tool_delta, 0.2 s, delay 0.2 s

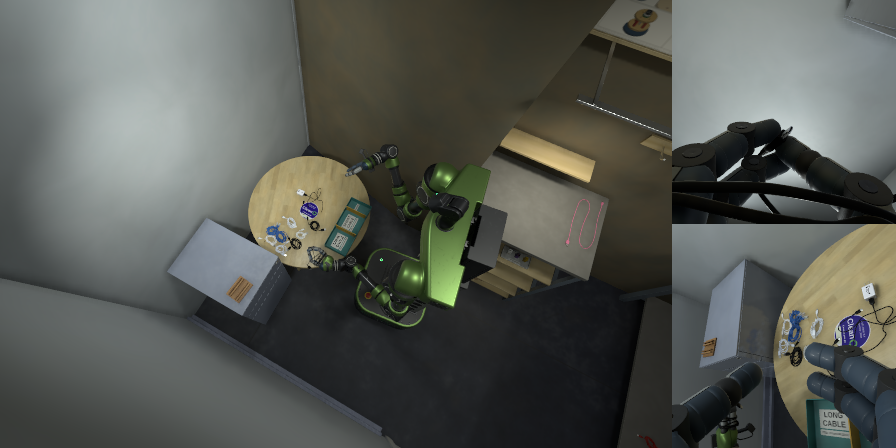R 87 1531 877, -82 55 -17, 30 65 69, 30, tips 0 -24 145, 12 23 146, -12 23 146. L -123 1712 503, -81 -24 53, -58 20 -79, 0, tips 0 3 145, 12 -11 148, -12 -1 146. Base. Camera 1984, 1 93 36, 100 -1 0

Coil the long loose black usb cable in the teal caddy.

R481523519t500500500i500500500m500500500 L533507492500500500500t500495498i500509496m500504498 B500500500
